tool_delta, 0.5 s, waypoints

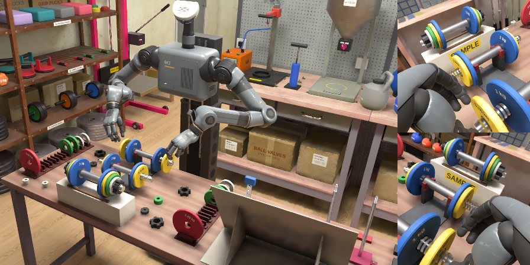R -341 836 1661, 33 93 -14, -30 -4 -95, 37, tips 17 20 123, 26 73 125, 6 74 125, -13 40 67. L -71 836 1514, -30 93 21, 66 4 75, 37, tips 17 -20 124, 26 -73 125, 6 -74 125, -13 -40 66. Base. Camera 972, 2 43 90, 100 -5 0

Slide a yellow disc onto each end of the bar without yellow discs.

R494499523497504538501t500500500i500500500m500500500r500500500 L494502523504504461501t500500500i500500500m500500500r500500500 B500500500
